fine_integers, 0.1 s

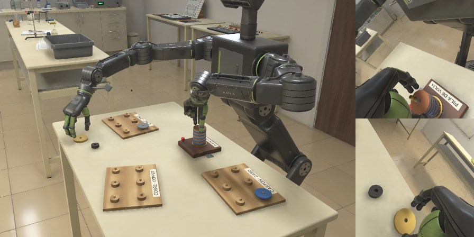R 680 -159 38, 0 -1 -100, 87 49 0, 55, tips 15 11 125, 23 82 126, 6 82 126, -10 40 66, -21 39 60. L 305 115 95, -2 -3 -100, 35 94 -3, 50, tips 16 -14 125, 24 -79 126, 6 -78 125, -10 -41 64, -21 -40 58. Base. Camera 907 1089 605, -43 -81 -39, -89 46 0
67953,-15911,3790,15851,27092,-101,5520,1508,1143,12461,2325,8155,12598,631,8171,12559,-1003,4022,6633,-2100,3899,5982,30491,11471,9549,-5495,-30817,499,5008,1562,-1358,12509,2354,-7895,12576,632,-7837,12523,-975,-4084,6432,-2135,-3972,5805,0,0,0

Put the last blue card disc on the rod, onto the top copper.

67938,-15902,3796,15855,27094,-105,5507,1489,1103,12462,2327,8135,12597,628,8179,12557,-1007,4021,6633,-2065,3903,5995,30561,11888,12478,-5561,-30830,456,5545,1560,-1098,12508,2353,-8154,12576,631,-8195,12520,-975,-4084,6528,-2120,-3975,5853,6,-3,-1
